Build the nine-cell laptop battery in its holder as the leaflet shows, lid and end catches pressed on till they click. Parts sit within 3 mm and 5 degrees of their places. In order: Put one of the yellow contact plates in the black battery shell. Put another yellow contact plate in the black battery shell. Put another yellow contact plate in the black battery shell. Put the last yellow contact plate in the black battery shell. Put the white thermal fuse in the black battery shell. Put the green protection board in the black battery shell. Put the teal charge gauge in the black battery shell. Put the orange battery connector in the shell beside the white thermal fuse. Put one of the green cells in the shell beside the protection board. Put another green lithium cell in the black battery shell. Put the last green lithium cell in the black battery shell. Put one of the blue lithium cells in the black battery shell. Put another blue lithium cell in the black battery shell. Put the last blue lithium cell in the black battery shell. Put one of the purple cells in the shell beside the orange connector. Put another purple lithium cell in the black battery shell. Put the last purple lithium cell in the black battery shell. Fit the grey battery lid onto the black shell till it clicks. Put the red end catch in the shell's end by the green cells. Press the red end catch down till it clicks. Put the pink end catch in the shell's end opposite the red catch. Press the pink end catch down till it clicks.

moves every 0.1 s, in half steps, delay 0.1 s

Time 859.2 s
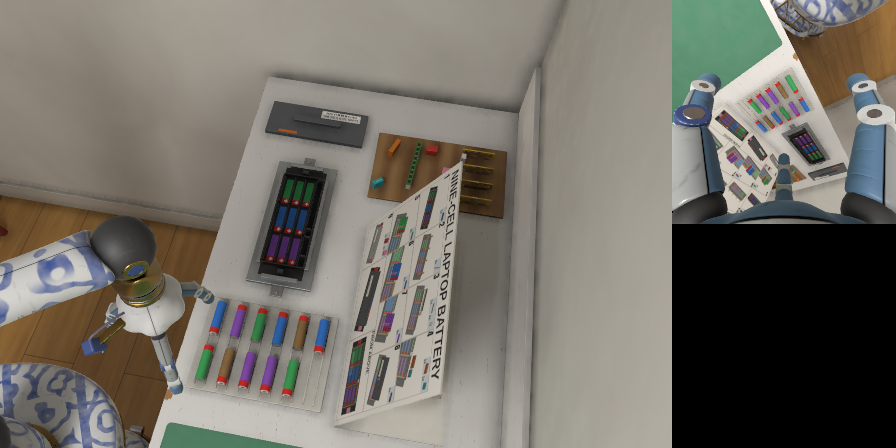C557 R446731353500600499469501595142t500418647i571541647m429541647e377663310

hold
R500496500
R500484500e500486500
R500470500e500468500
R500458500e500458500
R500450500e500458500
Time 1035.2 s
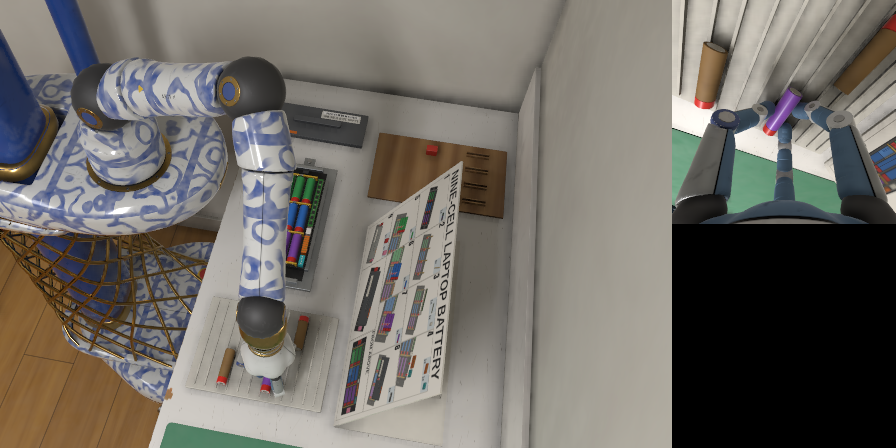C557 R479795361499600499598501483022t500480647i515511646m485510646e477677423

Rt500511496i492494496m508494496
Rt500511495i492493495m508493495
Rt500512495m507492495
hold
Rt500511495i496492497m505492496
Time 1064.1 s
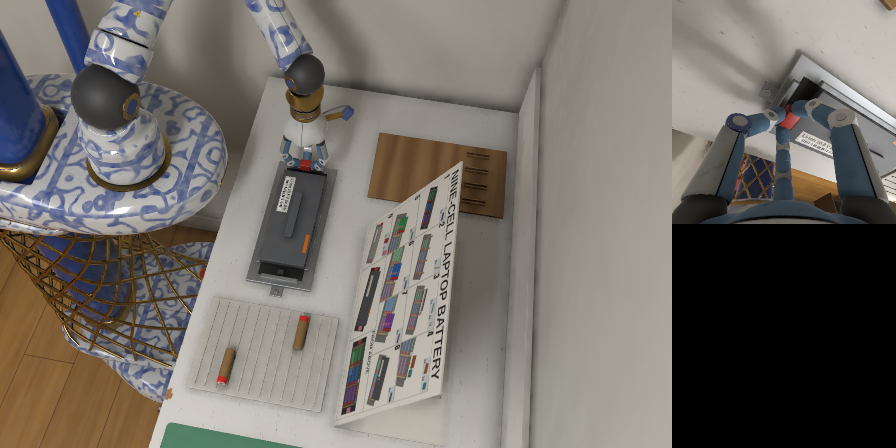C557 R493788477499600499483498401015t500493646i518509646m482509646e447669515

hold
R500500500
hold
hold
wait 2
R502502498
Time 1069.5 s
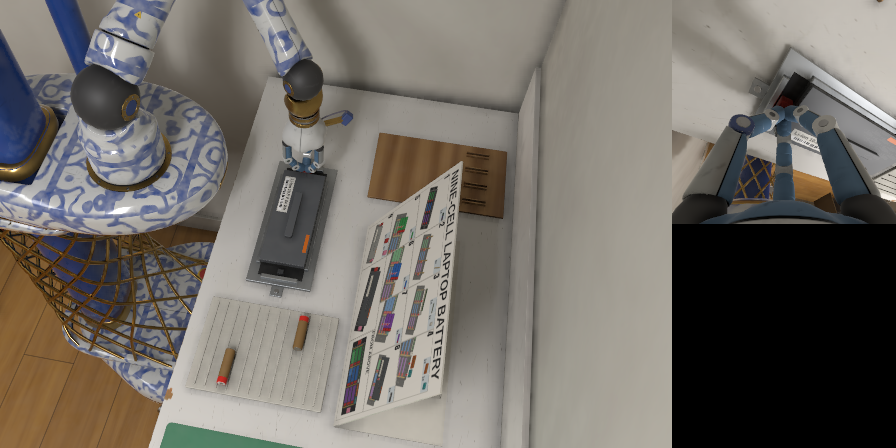C557 R493788474500600498483498402000t500493648i506504648m493504647e449668513

R500510500
R500514500
R500518500
R500522500
R500526500
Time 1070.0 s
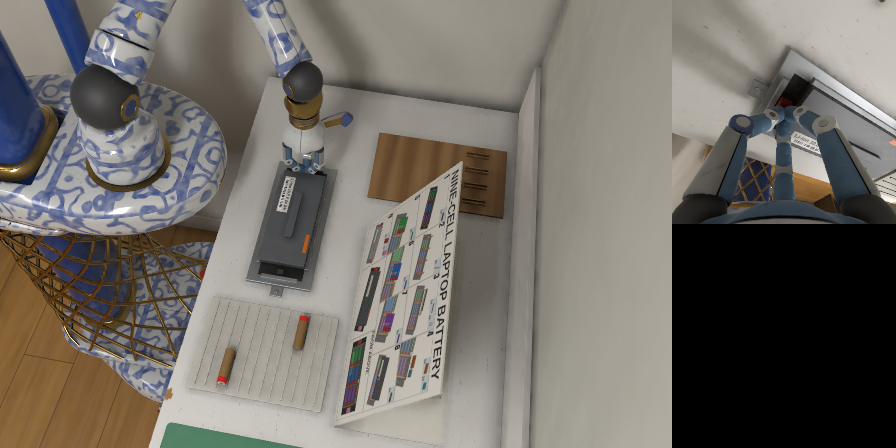C557 R493789474500600498483499402000t500494647i505504647m493504647e449670514

R502500500
R500500500
hold
hold
hold
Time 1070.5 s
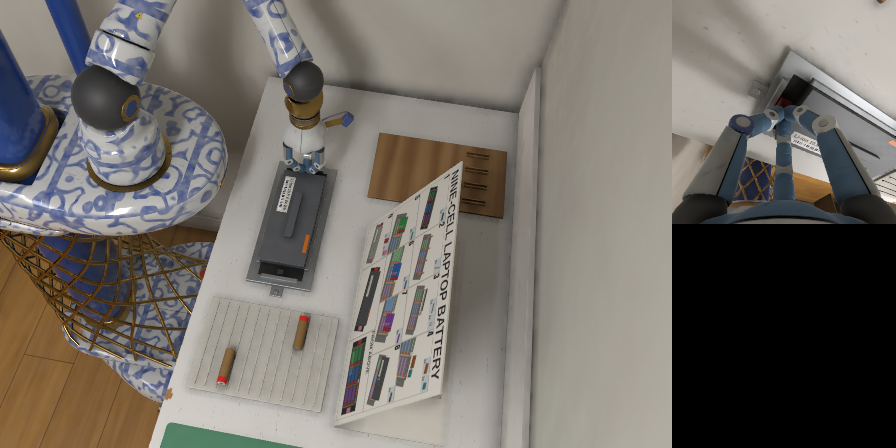C557 R493789474500600498483498402000t500493648i506504648m493504647e449669514

hold
R498498500t500505497m505498497
R498494500t500496499i502501499m497502499
R498488500t500482500i515508500m486508500
R500484500t500476500i521512499m480512500
R506478499500498500500i519511499
R518476499500490502500t500490499
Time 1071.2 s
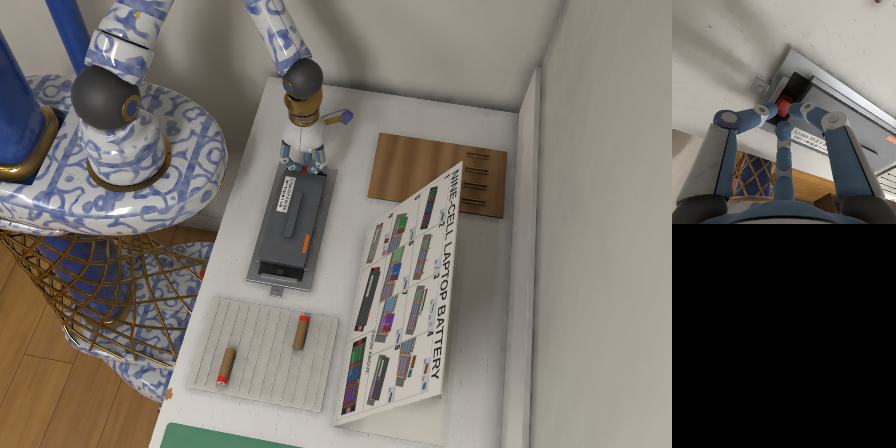C557 R493787474500600498483498402026t500478647i517510647m482510647e448668513

R549484500500472502500i505503500
R581494501500452500500e541522490
R609498501500434500500e558534485
R626498503500424500500e571538473
R634498501500422500500e575542464
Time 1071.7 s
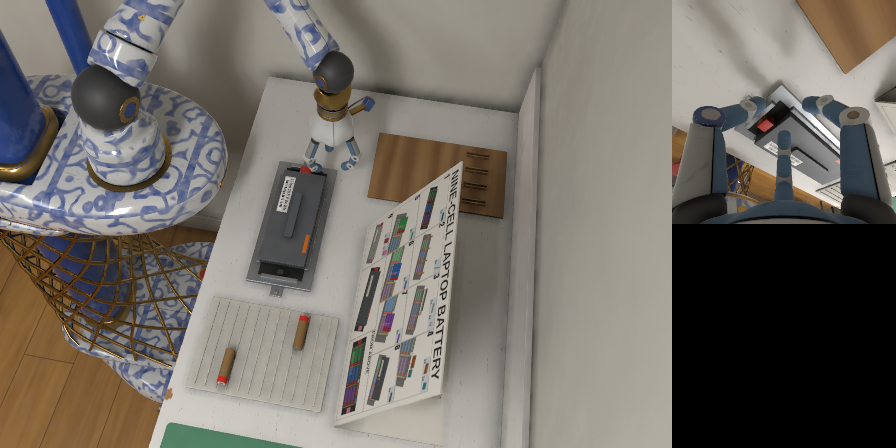C557 R509783474499600498517498401049t500468646i528516647m472516647e455671511

R634500501500422498500e574546458
R634500501502420498500e575552450
R634502501502420498500e576560442
R630510502502424498500e575572434
R620516503502428498500e572584428
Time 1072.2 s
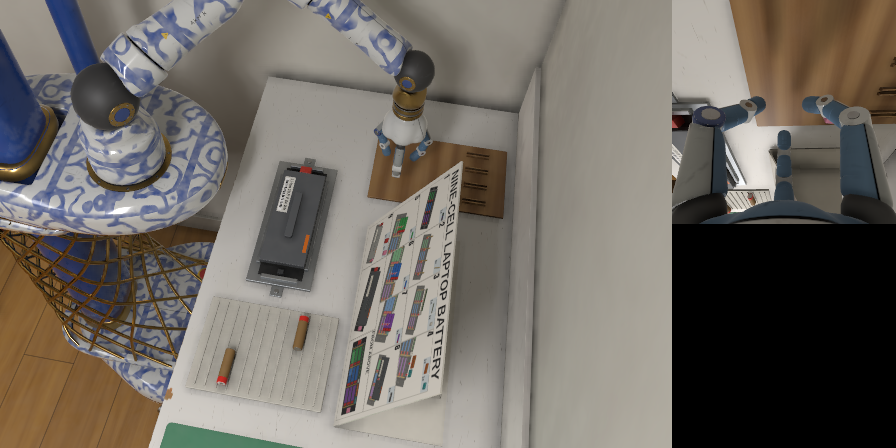C557 R545784475499600497579499439049t500468646i528516647m472516647e476685498

R591518502502446498500
R557518499502466498500
R527514502502484498500
R510508500
hold
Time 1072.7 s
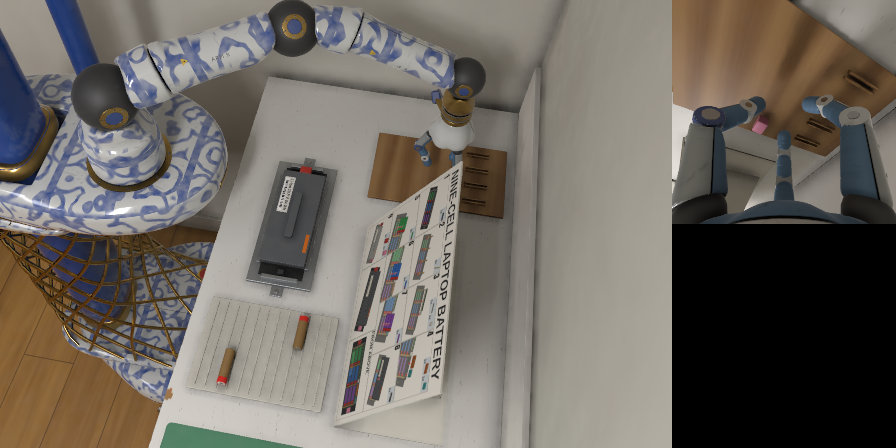C557 R566788475499600497597501478049t500468646i528516647m472516647e489703484

hold
hold
hold
hold
R493494495
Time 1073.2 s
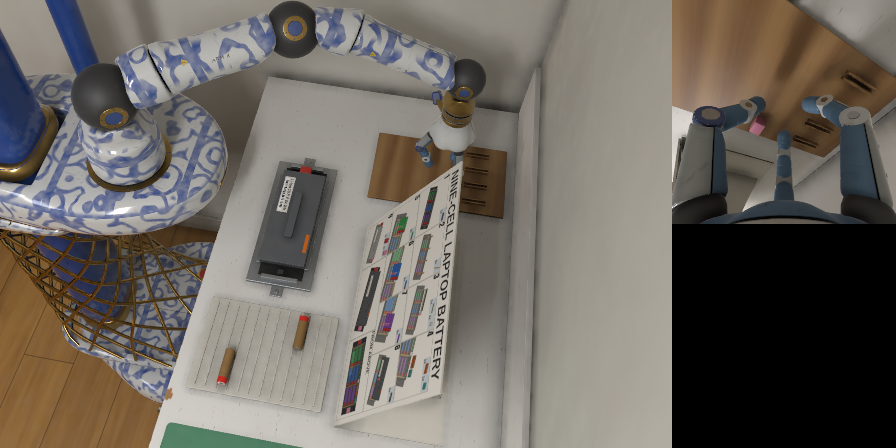C557 R566789475500600498597500478049t500468646i528516647m472516647e489703484

R485490484500502500500
R471486468500506500500
R460486454502508500500
R461496458502506500500
R473508470500506500500
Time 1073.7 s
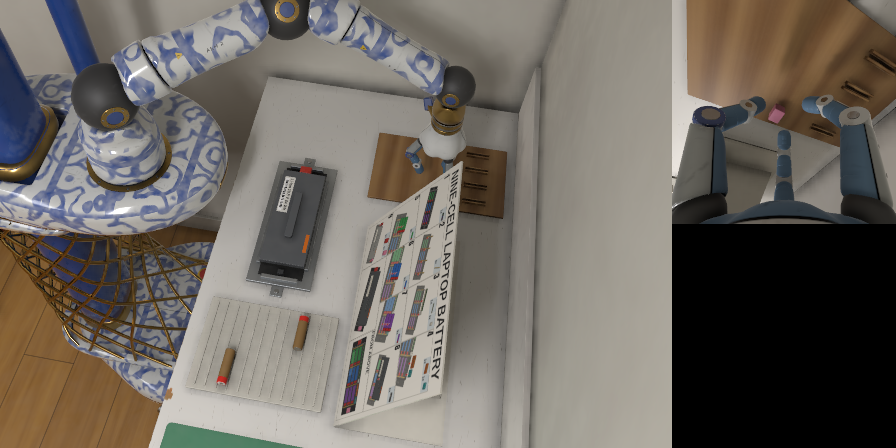C557 R560786467500600499596500474049t500468646i528516647m472516647e486695486

R487510484
R495506495
hold
hold
hold
hold
